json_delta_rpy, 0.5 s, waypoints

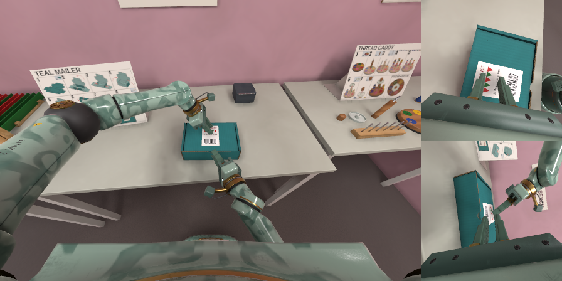R 414 -17 914, 89 42 -17, 16 8 98, 14. L 560 3 901, 0 -50 -87, -100 0 0, 28. Base. Head 0 53. Camera 138 -1 1374, 60 0 -80, 0 -100 0

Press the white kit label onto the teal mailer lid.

{"right": {"position": {"x": -10.7, "y": 0.7, "z": 4.1}, "rotation": {"roll": 0.1, "pitch": -0.1, "yaw": 0.0}, "grip": 0.18}, "left": {"position": {"x": -31.7, "y": 0.5, "z": -13.9}}, "base": {"forward": -0.1, "left": 0.1, "turn_left": 0.0}}
